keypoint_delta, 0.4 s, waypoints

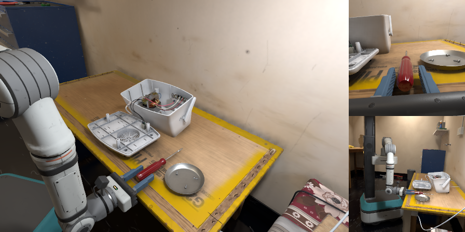R -73 511 471, 69 -1 72, 72 1 -69, 43. Base. Camera 528, 2 52 85, 100 -4 0

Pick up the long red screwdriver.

R500500500531501471469500529 B500500500
